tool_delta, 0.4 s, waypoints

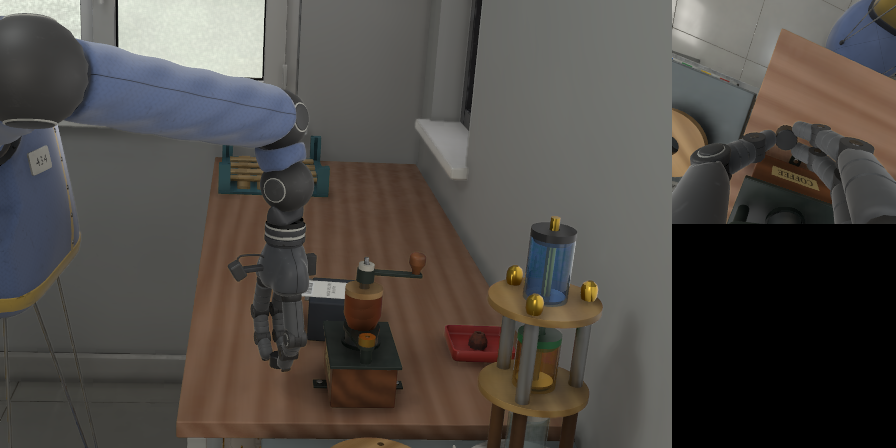R -47 653 1351, 0 100 0, -39 0 92, 19, tips 0 -21 176, 15 20 178, -15 20 178. Base. Camera 737, 2 31 95, 100 -6 0

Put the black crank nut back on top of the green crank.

R482501383500500500485t500513495i500490497m500489497 B500500500
